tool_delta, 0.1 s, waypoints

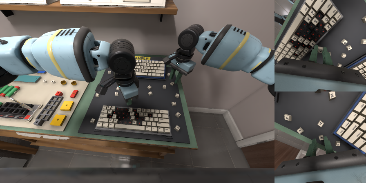R 193 370 378, 0 100 -1, -61 1 79, 25. L -40 360 240, 0 100 1, -41 -1 91, 17. Base. Head 0 51. Camera 423, 0 78 62, 100 0 0

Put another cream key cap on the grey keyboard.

R500500500 L489451500500499433496 B500500500 E503500
